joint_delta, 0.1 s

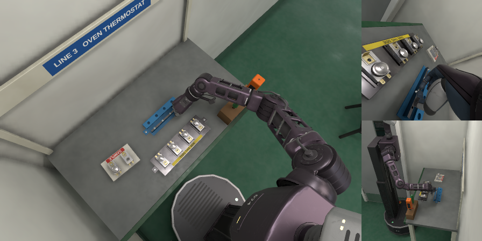R joints 29 40 -38 73 83 -61 -87, 493 -208 880, 22 -3 -98, 6 100 -1, 1, tips 14 27 90, 16 44 91, 5 37 58, -8 35 51, -18 33 47. Torso joints 816. Base. Camera 301 105 1824, 16 -28 -95, -76 -65 6

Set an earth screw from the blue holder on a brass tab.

R428547492675446529635499t500503499i500498499m500500501r500500500l500500500 B500500500
